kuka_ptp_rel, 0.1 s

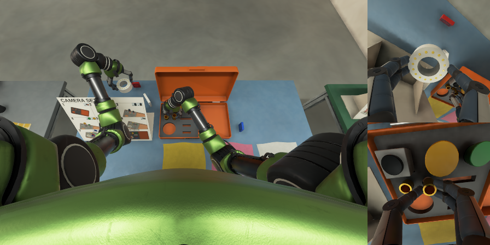R joints -31 7 96 32 -83 124, 443 61 62, -2 -5 -100, 0 -100 5, 18, tips 0 -18 145, 12 18 147, -12 16 146. L joints 22 23 98 43 -109 115, 575 340 203, 0 -1 -100, 47 -88 0, 72, tips 0 45 145, 12 -44 146, -12 -44 146. Torso joints 724. Base. Head 0 69. Camera 90 2 854, 36 0 -93, 0 -100 0

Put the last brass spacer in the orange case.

R: PTP_REL {A1 0.01, A2 -0.04, A3 -0.33, A4 0.03, A5 0.31, A6 -0.21}
R: GRIP(2.8)
L: GRIP(56.9)
